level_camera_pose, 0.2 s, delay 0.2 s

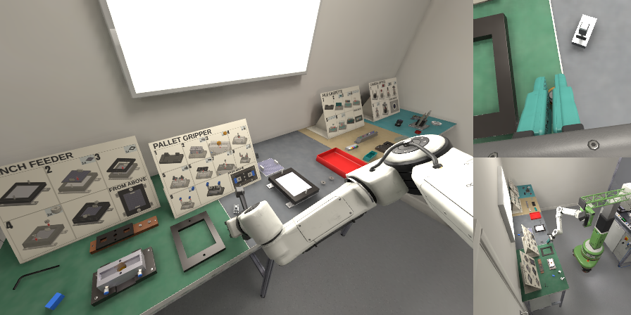R -8 543 366, -29 81 51, 87 0 49, 9. Base. Head -36 36. Camera 592, 0 58 81, 100 0 0
R498636342471581551587500549009 B500500500 E500500

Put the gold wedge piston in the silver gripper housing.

R498630342471581551587500549000
